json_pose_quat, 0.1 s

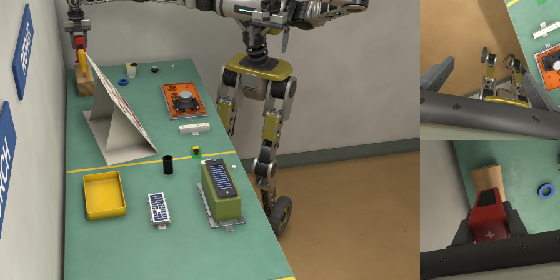R 311 -718 184, 1 0 -100, -72 69 0, 42. L 356 190 386, 0 0 -100, 0 -100 0, 110. Base. Camera 1947 809 1090, -74 -39 -54, -47 88 1
{"right": {"position": [0.311, -0.718, 0.184], "rotation": [0.003, -0.391, 0.920, -0.001], "gripper": 0.042}, "left": {"position": [0.356, 0.190, 0.386], "rotation": [0.000, 1.000, 0.001, 0.000], "gripper": 0.110}, "base": [0.000, 0.000, 0.000]}

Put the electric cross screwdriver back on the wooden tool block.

{"right": {"position": [0.310, -0.717, 0.185], "rotation": [0.003, -0.392, 0.920, 0.000], "gripper": 0.032}, "left": {"position": [0.356, 0.191, 0.386]}}
